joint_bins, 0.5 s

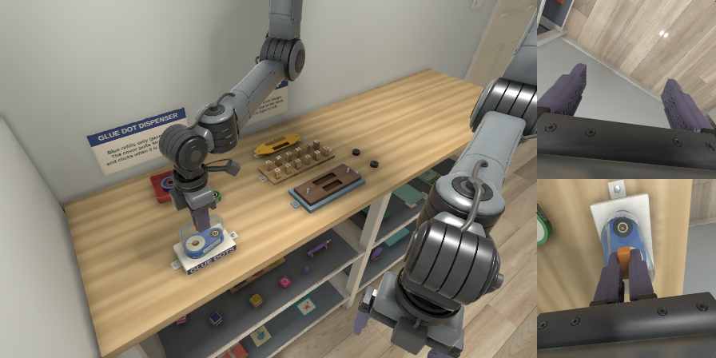R joints 0 -1 -2 87 16 -87 11, 430 -250 101, 0 0 -100, 43 90 0, 13. L joints 12 -2 -9 81 7 -93 2, 498 182 153, 0 0 -100, 0 100 0, 94. Torso joints 786. Base. Camera 749 116 635, -65 -38 -66, -50 86 -1

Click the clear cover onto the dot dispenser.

131 125 132 114 126 140 126 0 128 128 128 128 128 128 128 255 128 128 128 128
